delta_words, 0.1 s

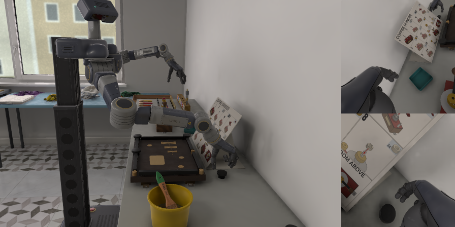R 232 496 1001, 0 100 1, 95 -1 30, 60, tips 15 9 124, 24 84 125, 6 84 125, -10 40 66, -21 39 60. L 40 246 1727, 0 100 0, -82 0 57, 96, tips 15 12 123, 24 -106 124, 6 -107 125, -10 -41 66, -22 -39 60. Base. Camera 555, 1 26 96, 100 -2 0

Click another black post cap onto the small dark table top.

R right 1 down 5 away 1 open 1t500500500i500500500m500500500r500500500l500500500 L right 0t500500500i500500500r500500500l501500499 B500500500
